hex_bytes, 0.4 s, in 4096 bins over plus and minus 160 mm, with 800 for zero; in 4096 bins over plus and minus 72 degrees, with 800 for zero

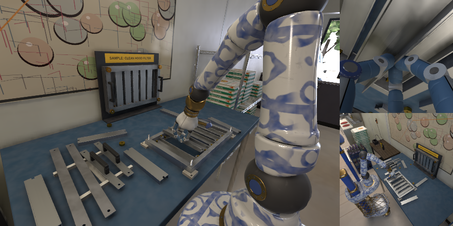R 74 376 600, -17 95 24, -61 10 -79, 0, tips 0 -11 146, 4 3 146, -6 2 145. Base. Camera 1301, 3 39 92, 100 -7 0

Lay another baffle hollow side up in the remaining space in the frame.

80B8037FD7F983C7EEEE4800800800800800800800800800800800800
